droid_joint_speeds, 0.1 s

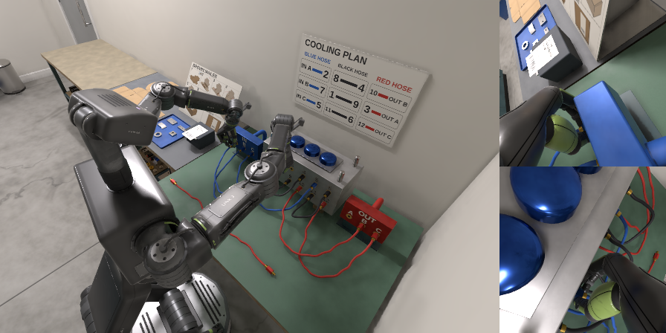R joints 95 -8 -98 33 -83 94 -54, 594 34 146, -7 52 -85, 3 -85 -53, 9, tips 14 35 124, 24 60 125, 7 59 125, -10 43 56, -22 42 51. L joints 101 39 -117 75 -86 88 -41, 545 308 90, 6 -34 -94, 27 -90 34, 9, tips 14 -35 124, 25 -59 125, 7 -58 125, -10 -42 56, -22 -42 51. Torso joints 449. Base. Camera 15 -544 922, 43 57 -70, 81 -59 2

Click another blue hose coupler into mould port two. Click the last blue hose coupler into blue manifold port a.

[-0.09, -0.52, -0.01, -1.16, 0.02, 0.16, -0.52, 1.00, 0.000, 0.000, 0.000, 0.000, 0.000, 0.000, 0.000, 0.000, 0.000, 0.000, 0.000, 0.000, 0.000, 0.000, 0.000, -0.05, -0.12, 0.03, -0.30, 0.11, 0.10, -0.15, 1.00, 0.000, 0.000, 0.000, 0.000, 0.000, 0.000, 0.000, 0.000, 0.000, 0.000, 0.000, 0.000, 0.000, 0.000, 0.000, 0.000, 0.000, 0.000, 0.00]
